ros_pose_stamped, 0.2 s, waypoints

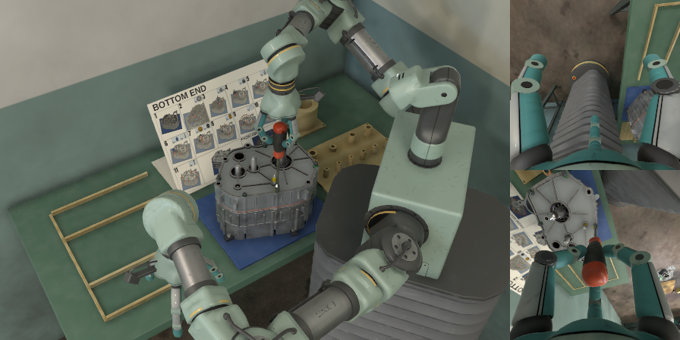R 359 -77 370, 0 -1 -100, -1 100 -1, 28, tips 0 -23 146, 19 10 146, -19 11 146. L 409 369 312, 0 0 -100, 98 -19 0, 142, tips 0 82 146, 71 -41 147, -71 -41 147. Base. Camera 53 927 1295, 24 -67 -70, -94 -35 0
right_pose: {position: {x: 0.3593, y: -0.0773, z: 0.3696}, orientation: {x: -0.007, y: 1.000, z: -0.003, w: 0.001}}
right_gripper: {position: 0.0280}
right_thumb: {thumb_x: 0.0000, thumb_y: -0.0228, thumb_z: 0.1458}
right_index: {index_x: 0.0186, index_y: 0.0100, index_z: 0.1456}
right_middle: {middle_x: -0.0192, middle_y: 0.0109, middle_z: 0.1459}
left_pose: {position: {x: 0.4090, y: 0.3692, z: 0.3119}, orientation: {x: 0.772, y: 0.636, z: 0.000, w: 0.003}}
left_gripper: {position: 0.1421}
left_thumb: {thumb_x: 0.0000, thumb_y: 0.0817, thumb_z: 0.1464}
left_index: {index_x: 0.0706, index_y: -0.0409, index_z: 0.1468}
left_middle: {middle_x: -0.0714, middle_y: -0.0413, middle_z: 0.1468}
base: {forward: 0.0000, left: 0.0000, turn_left: 0.000}

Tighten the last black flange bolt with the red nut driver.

right_pose: {position: {x: 0.3593, y: -0.0770, z: 0.3729}, orientation: {x: -0.007, y: 1.000, z: -0.003, w: 0.001}}
right_gripper: {position: 0.0130}
right_thumb: {thumb_x: 0.0000, thumb_y: -0.0168, thumb_z: 0.1437}
right_index: {index_x: 0.0106, index_y: 0.0059, index_z: 0.1420}
right_middle: {middle_x: -0.0104, middle_y: 0.0058, middle_z: 0.1417}
left_pose: {position: {x: 0.4088, y: 0.3693, z: 0.3120}, orientation: {x: 0.772, y: 0.636, z: 0.000, w: 0.003}}
left_thumb: {thumb_x: 0.0000, thumb_y: 0.0817, thumb_z: 0.1468}
left_index: {index_x: 0.0705, index_y: -0.0408, index_z: 0.1468}
left_middle: {middle_x: -0.0711, middle_y: -0.0408, middle_z: 0.1467}
base: {forward: 0.0000, left: -0.0001, turn_left: 0.000}
